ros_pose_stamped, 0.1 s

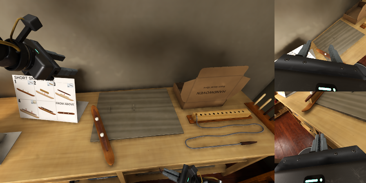R 262 -159 859, 52 69 -50, 80 -60 0, 4. L 513 191 1305, 72 -33 -62, -66 -62 -43, 60. Base. Camera 132 -10 1521, 72 -8 -69, -10 -99 0
right_pose: {position: {x: 0.2618, y: -0.1589, z: 0.8595}, orientation: {x: -0.775, y: -0.385, z: -0.448, w: 0.224}}
right_gripper: {position: 0.0045}
left_pose: {position: {x: 0.5125, y: 0.1906, z: 1.3051}, orientation: {x: -0.788, y: 0.433, z: -0.437, w: 0.031}}
left_gripper: {position: 0.0597}
base: {forward: 0.0000, left: 0.0000, turn_left: 0.000}

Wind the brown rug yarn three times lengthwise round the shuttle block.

right_pose: {position: {x: 0.2620, y: -0.1574, z: 0.8605}, orientation: {x: -0.775, y: -0.386, z: -0.448, w: 0.223}}
right_gripper: {position: 0.0003}
left_pose: {position: {x: 0.5119, y: 0.1926, z: 1.3050}, orientation: {x: -0.788, y: 0.432, z: -0.437, w: 0.030}}
base: {forward: 0.0000, left: 0.0000, turn_left: 0.074}
